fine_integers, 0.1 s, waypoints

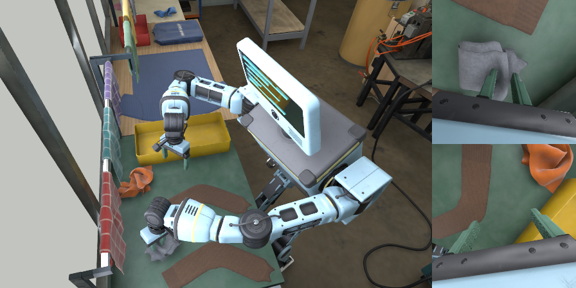R 431 -288 145, 9 4 -100, 40 -91 0, 98. L 642 -55 45, 17 2 -98, 97 14 18, 28. Base. Camera 714 411 1086, -38 -55 -75, -83 55 2
43114,-28825,14500,-30541,-6456,-1453,9768,64230,-5462,4547,19715,22858,2004,2801,0,0,0

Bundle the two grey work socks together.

43062,-28794,14480,-30543,-6455,-1453,9768,64455,-5440,4627,19581,22716,2249,4342,39,-46,4
